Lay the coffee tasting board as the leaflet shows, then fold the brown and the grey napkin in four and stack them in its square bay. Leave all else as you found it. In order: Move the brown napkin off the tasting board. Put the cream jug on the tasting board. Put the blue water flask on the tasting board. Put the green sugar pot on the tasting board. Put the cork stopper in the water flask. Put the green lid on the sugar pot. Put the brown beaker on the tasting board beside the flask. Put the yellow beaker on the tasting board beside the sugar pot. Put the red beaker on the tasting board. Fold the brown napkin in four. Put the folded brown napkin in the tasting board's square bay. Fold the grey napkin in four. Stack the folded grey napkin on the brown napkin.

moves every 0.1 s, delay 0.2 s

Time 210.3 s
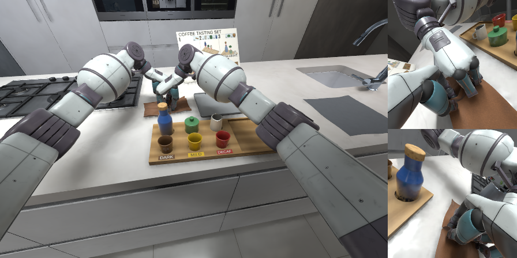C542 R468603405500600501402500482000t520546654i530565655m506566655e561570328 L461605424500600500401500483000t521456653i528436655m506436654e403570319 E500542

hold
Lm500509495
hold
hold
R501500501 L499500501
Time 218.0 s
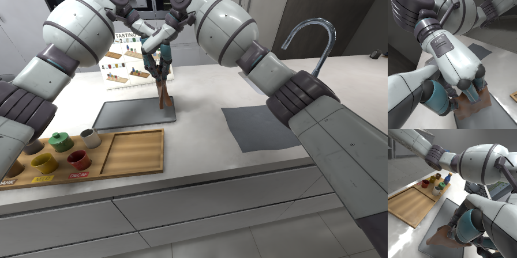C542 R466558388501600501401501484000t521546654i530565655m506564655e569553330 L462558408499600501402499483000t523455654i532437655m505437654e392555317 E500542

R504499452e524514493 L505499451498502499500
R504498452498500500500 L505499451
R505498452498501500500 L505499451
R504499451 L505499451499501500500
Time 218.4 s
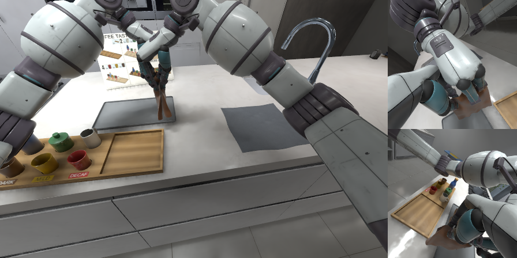C542 R468558368500600502401500485000t521546654i530565655m506564655e579558327 L465558388499600501401500484000t523455654i532437655m505437654e381561309 E500542

R504498451 L505499450
R504499452e517506494 L506498451499502499500
R504499453499501500500 L505500452
R503498460 L504499459
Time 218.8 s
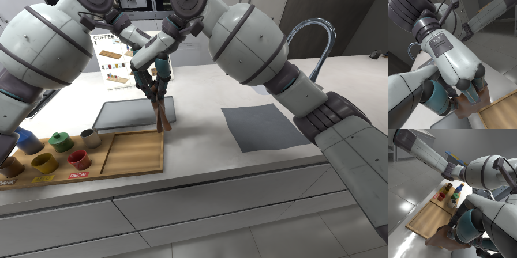C542 R470558348500600501401500486000t521546654i530565655m506564655e586562325 L467557368499600501401499485000t523455654i532437655m505437654e373565302 E500542

R503498469 L503499469e488500490
R501499483 L502500483
hold
hold
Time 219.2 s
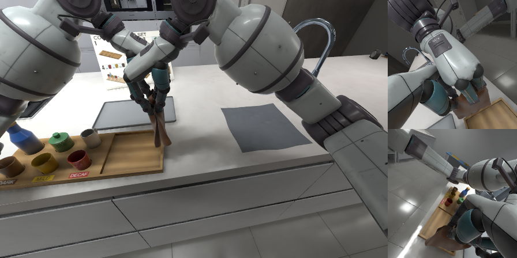C542 R471557335500600501401500487000t521546654i530565655m506564655e590562324 L468557354500600501401500486000t523455654i532437655m505437654e368566298 E500542

L500500501
L500499500499501500500
L500499499
R500500499
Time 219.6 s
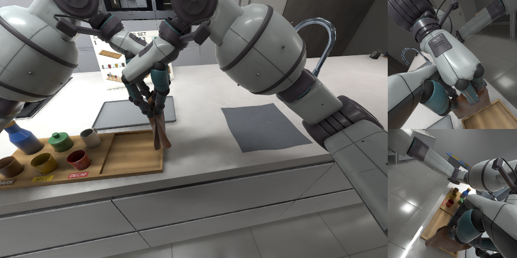C542 R471557333500600500401500486000t521546654i530565655m506564655e590562323 L468557353500600500401500486000t523455654i532437655m505437654e368566297 E500542

hold
hold
R500499500
hold
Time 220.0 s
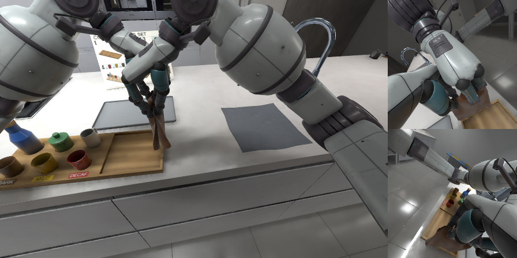C542 R471557333500600500401500486000t521546654i530565655m506564655e590563323 L468557352500600500401500487000t523455654i532437655m505437654e368566298 E500542

hold
hold
hold
hold
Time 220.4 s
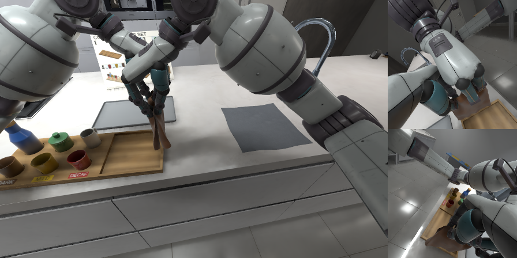C542 R471557333500600500401500486000t521546654i530565655m506564655e590562323 L468557352500600500401500487000t523455654i532437655m505437654e368566298 E500542

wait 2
Re506492499
Re513481499
Re518472498
R500501500e517472498
R500500500500500501500e515475497
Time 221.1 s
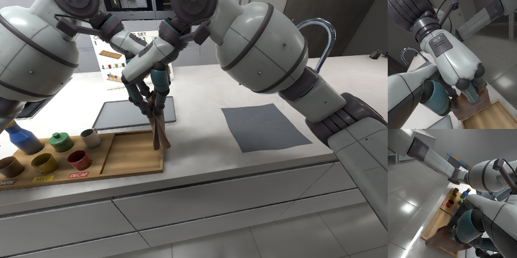C542 R471557333500600500401500486000t521546654i530565655m506564655e592559323 L468557353500600500401500487000t523455654i532437655m505437654e368566298 E500542

R500501500e509487498
hold
hold
hold
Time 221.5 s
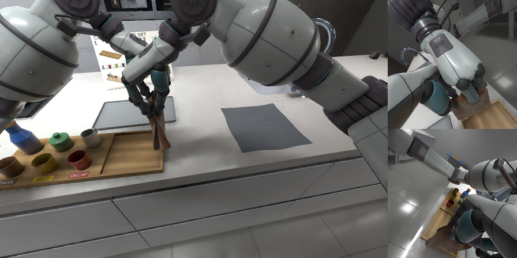C542 R471557333500600501401500486000t521546654i530565655m506564655e597549323 L468557353500600500401500487000t523455654i532437655m505437654e368566298 E500542

R498513500 L498513500
R494526499 L495526499
R487537498499501500500 L487537498500499500500
R480537498 L480537498
